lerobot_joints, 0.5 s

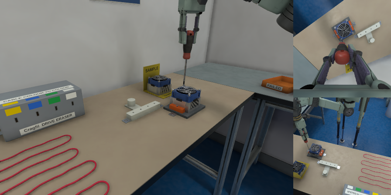R joints 56 112 -70 69 -74 116 -134, 750 -170 1075, 0 1 -100, 42 91 1, 33. Torso joints 590. Base. Camera 314 400 1128, 71 -59 -40, -64 -77 1
{"j1.pos": 55.8, "j2.pos": 112.3, "j3.pos": -69.9, "j4.pos": 68.8, "j5.pos": -74.2, "j6.pos": 115.5, "j7.pos": -134.2, "grip.pos": 27, "t1.pos": 590.5, "forward.pos": 0.0, "left.pos": 0.0, "turn_left.pos": 0.0}

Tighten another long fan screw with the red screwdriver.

{"j1.pos": 57.0, "j2.pos": 113.9, "j3.pos": -73.2, "j4.pos": 70.0, "j5.pos": -71.4, "j6.pos": 112.5, "j7.pos": -104.8, "grip.pos": 19, "t1.pos": 591.3, "forward.pos": 0.0, "left.pos": 0.0, "turn_left.pos": 0.0}
